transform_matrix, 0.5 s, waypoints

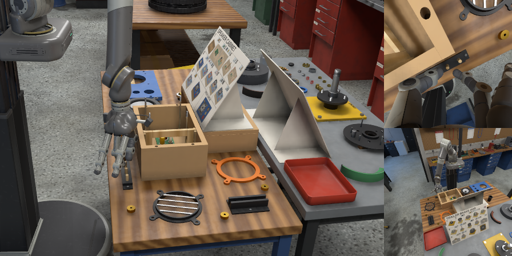R 392 -314 873, 6 -8 -99, -39 -92 5, 22, tips 0 -24 176, 30 124 157, 0 22 178, -30 125 157. Base. Camera 503 -1639 1694, 7 88 -47, 100 -5 5
matrix: 0.918 -0.393 0.062 0.392 -0.388 -0.918 -0.080 -0.314 0.088 0.050 -0.995 0.873; gripper: 0.022; thumb: 0.000 -0.024 0.176; index: 0.030 0.124 0.157; middle: 0.000 0.022 0.178; ring: -0.030 0.125 0.157
base: 0.000 0.000 0.000

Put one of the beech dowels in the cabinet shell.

matrix: 0.918 -0.393 0.062 0.393 -0.388 -0.918 -0.080 -0.316 0.088 0.050 -0.995 0.839; middle: 0.000 0.021 0.178
